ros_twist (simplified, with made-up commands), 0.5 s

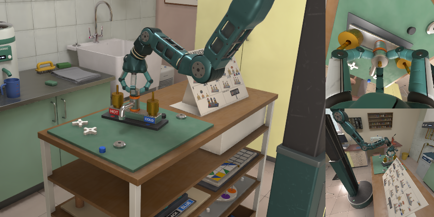R 583 15 123, 1 0 -100, -98 -21 -1, 34, tips 0 -25 136, 22 13 136, -22 13 136. Base. Camera -417 900 568, 65 -68 -35, -71 -70 4

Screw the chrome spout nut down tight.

twist: {linear: {x: 0.000, y: 0.000, z: 0.000}, angular: {x: -0.01, y: 0.01, z: 1.69}}
gripper: {position: 0.041}
thumb: {thumb_x: 0.000, thumb_y: -0.010, thumb_z: 0.002}
index: {index_x: 0.008, index_y: 0.005, index_z: 0.003}
middle: {middle_x: -0.009, middle_y: 0.006, middle_z: 0.003}
cmd_vel: {linear: {x: 0.000, y: 0.000}, angular: {z: 0.000}}
